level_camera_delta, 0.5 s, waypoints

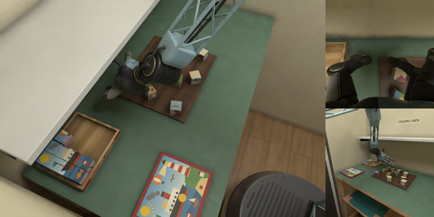R -171 649 521, -62 69 38, 48 -4 87, 40, tips 0 -32 158, 30 125 157, 0 31 160, -30 124 157. Camera 738, 1 84 54, 100 -1 0

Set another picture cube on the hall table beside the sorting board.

R627500667494507493501t500500500i500499501m500500500r500500500
